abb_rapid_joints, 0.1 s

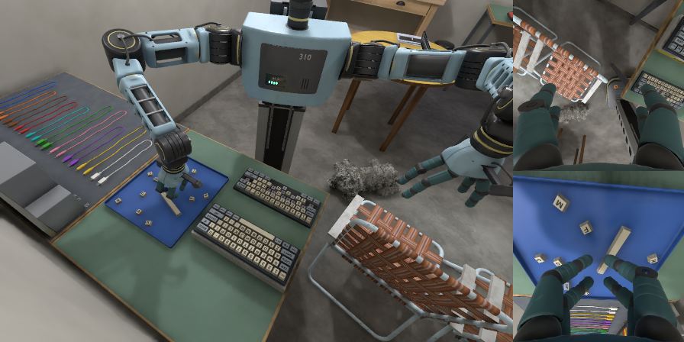R joints 101 57 -119 106 -95 83 -114, 438 -317 71, -8 -24 -97, 95 -31 -1, 14, tips 19 -15 131, 19 15 131, -19 15 131, -19 -15 131. L joints 121 58 -105 86 -75 102 -62, 496 340 298, 0 0 -100, 0 -100 0, 112, tips 19 66 131, 19 -66 131, -19 -66 131, -19 66 131. Torso joints 703. Base. Camera 834 -35 688, -64 -4 -77, -13 99 6
T_ROB_R: MoveAbsJ [101.5,57.2,-119.2,105.8,-95.1,83.0,-113.8], vmax, fine, tool0;
T_ROB_R: g_MoveTo 14.2;
T_ROB_R: Set_thumb [18.7,-15.2,131.0];
T_ROB_R: Set_index [18.6,15.2,131.1];
T_ROB_R: Set_middle [-18.6,15.1,131.2];
T_ROB_R: Set_ring [-18.6,-15.2,131.4];
T_ROB_L: MoveAbsJ [120.5,57.9,-105.3,86.3,-74.7,101.8,-62.2], vmax, fine, tool0;
T_ROB_L: g_MoveTo 111.7;
T_ROB_L: Set_thumb [18.6,66.1,131.0];
T_ROB_L: Set_index [18.6,-66.1,131.0];
T_ROB_L: Set_middle [-18.6,-66.1,131.0];
T_ROB_L: Set_ring [-18.6,66.1,131.0];
Set_torso [702.8];
Set_base [0.0,0.0,0.0];

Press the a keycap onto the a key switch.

T_ROB_R: MoveAbsJ [100.1,58.5,-119.5,91.5,-95.4,80.4,-129.7], vmax, fine, tool0;
T_ROB_R: g_MoveTo 13.5;
T_ROB_R: Set_thumb [18.7,-15.6,131.1];
T_ROB_R: Set_index [18.6,15.3,131.2];
T_ROB_R: Set_middle [-18.6,15.0,131.0];
T_ROB_R: Set_ring [-18.6,-15.0,131.4];
T_ROB_L: MoveAbsJ [120.5,57.9,-105.3,86.2,-74.8,101.8,-62.2], vmax, fine, tool0;
